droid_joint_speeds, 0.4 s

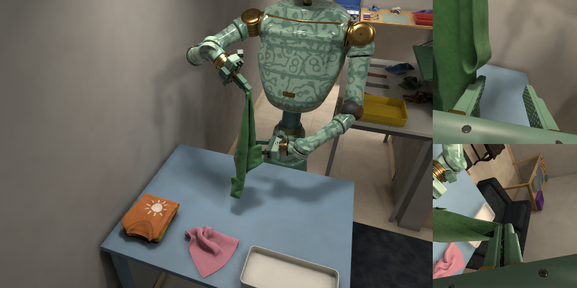R joints 62 39 -46 101 114 -73 -94, 506 -74 538, 26 83 -50, 16 48 87, 2. L joints 26 12 -46 65 129 -57 -82, 428 -63 226, 9 -98 -18, -100 -9 1, 56. Torso joints 544. Base. Camera 1490 289 1072, -72 -36 -60, -44 90 -2

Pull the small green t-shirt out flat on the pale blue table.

[-0.08, 0.11, 0.01, 0.23, -0.04, 0.05, 0.08, 0.95, 0.04, -0.03, 0.02, -0.09, 0.03, -0.05, -0.02, 0.49, 0.000, 0.000, 0.000, 0.000]
